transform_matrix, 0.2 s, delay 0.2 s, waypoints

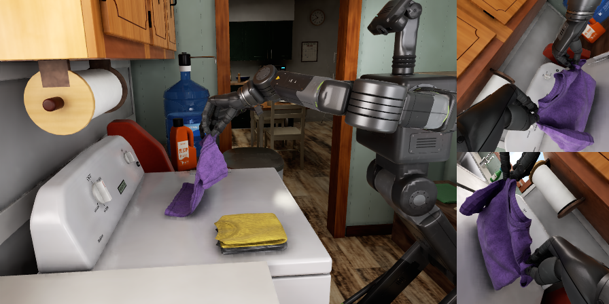R 609 -124 1076, 41 0 -91, 79 50 36, 0, tips 16 39 124, 22 53 126, 3 49 124, -12 47 121, -27 49 110. L 593 78 1152, 48 0 -88, -68 63 -37, 0, tips 14 -41 125, 22 -52 126, 2 -49 126, -12 -47 122, -28 -49 109. Base. Camera 593 1048 1353, -4 -96 -26, -100 5 -2
right matrix: -0.458 0.788 0.412 0.609 0.865 0.501 0.002 -0.124 -0.205 0.357 -0.911 1.076; gripper: 0.000; thumb: 0.016 0.039 0.124; index: 0.022 0.053 0.126; middle: 0.003 0.049 0.124; ring: -0.012 0.047 0.121; little: -0.027 0.049 0.110
left matrix: -0.556 -0.681 0.477 0.593 -0.774 0.633 0.001 0.078 -0.302 -0.369 -0.879 1.152; gripper: 0.000; thumb: 0.014 -0.041 0.125; index: 0.022 -0.052 0.126; middle: 0.002 -0.049 0.126; ring: -0.012 -0.047 0.122; little: -0.028 -0.049 0.109
base: 0.000 0.000 0.000

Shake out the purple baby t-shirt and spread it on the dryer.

right matrix: -0.466 0.801 0.376 0.574 0.864 0.503 -0.001 -0.124 -0.190 0.324 -0.927 1.053; thumb: 0.020 0.075 0.105; index: 0.019 0.030 0.116; middle: 0.005 0.041 0.120
left matrix: -0.598 -0.650 0.469 0.555 -0.736 0.677 -0.001 0.078 -0.317 -0.346 -0.883 1.128; thumb: 0.020 -0.078 0.104; index: 0.019 -0.029 0.115; middle: 0.005 -0.038 0.119; ring: -0.012 -0.048 0.122
